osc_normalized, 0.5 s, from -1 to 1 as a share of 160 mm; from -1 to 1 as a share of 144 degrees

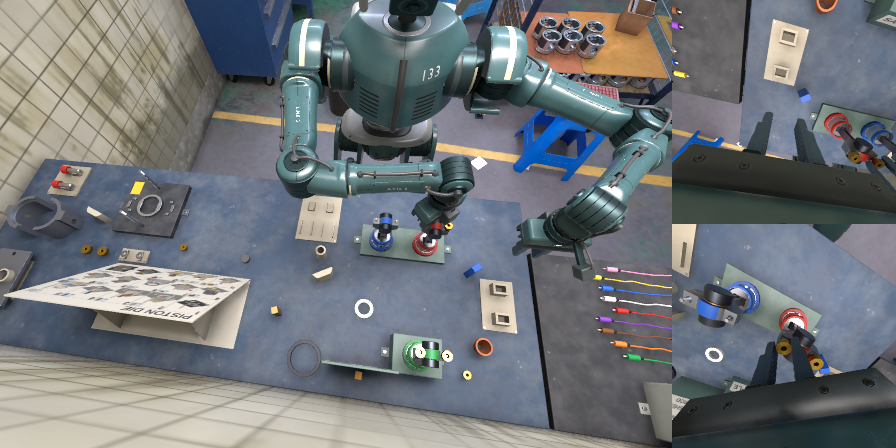R 351 113 997, 0 0 -100, -64 77 0, 20. L 421 322 1034, -1 1 -100, -1 -100 -1, 32. Base. Camera 692 -55 1697, -41 -8 -91, -12 99 -4

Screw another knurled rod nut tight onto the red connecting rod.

[0.000, -0.002, 0.000, -0.001, 0.000, -0.423, 0.74, 0.000, 0.000, 0.000, 0.000, 0.000, 0.000, 0.42, 0.000, 0.000, 0.000]
